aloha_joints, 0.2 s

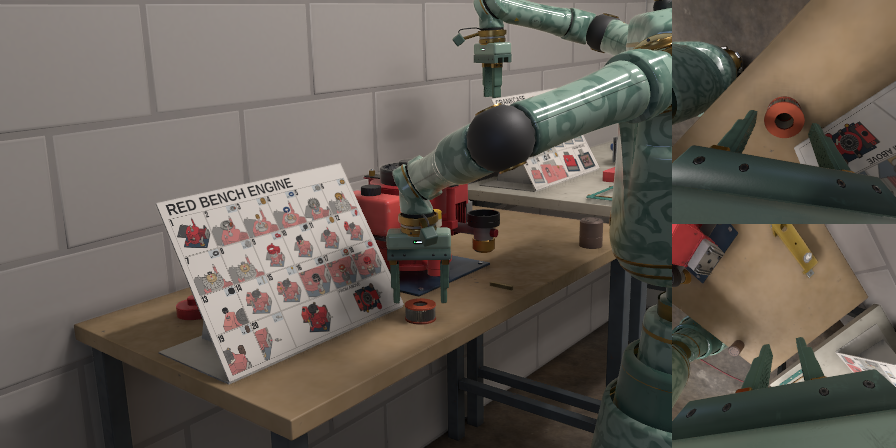R joints 122 66 -96 95 150 -132 39, 469 -396 1112, 0 0 -100, 64 -77 0, 34. L joints 82 53 -99 103 98 -83 3, 457 275 805, 0 0 -100, 96 27 0, 73. Torso joints 305. Base. Camera 66 1513 1263, 39 -89 -24, -92 -39 -5
[1.424, 0.924, -1.733, 1.790, 1.719, -1.456, 0.053, 0.66, 2.128, 1.146, -1.673, 1.667, 2.614, -2.304, 0.682, 0.31, 0.305, 0.000, 0.000, 0.000]

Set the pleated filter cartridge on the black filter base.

[1.387, 0.918, -1.730, 1.763, 1.684, -1.411, 0.024, 0.66, 2.129, 1.147, -1.673, 1.667, 2.614, -2.304, 0.682, 0.31, 0.305, 0.000, 0.000, 0.000]
